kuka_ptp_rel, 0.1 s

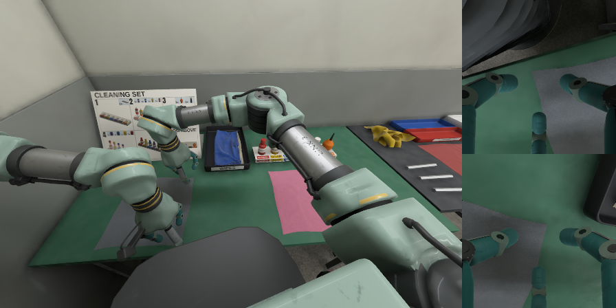R joints 97 3 -100 82 -121 106 -16, 514 25 57, 7 -13 -99, -50 -86 8, 53, tips 0 -35 147, 29 17 147, -30 17 146. L joints 102 29 -104 135 -107 85 168, 304 83 58, -12 -7 -99, 1 100 -7, 52, tips 0 34 147, 30 -18 146, -30 -17 147. Torso joints 266. Base. Head -17 43. Camera 105 -24 507, 70 -22 -68, -30 -96 0

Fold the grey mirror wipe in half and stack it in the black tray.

R: PTP_REL {A1 -0.61, A2 -0.06, A3 -0.27, A4 -0.13, A5 -0.30, A6 -0.54, A7 -0.02}
R: GRIP(52.4)
L: PTP_REL {A1 -0.71, A2 -0.03, A3 -0.61, A4 -0.11, A5 -0.89, A6 -0.33, A7 -0.11}
L: GRIP(52.6)
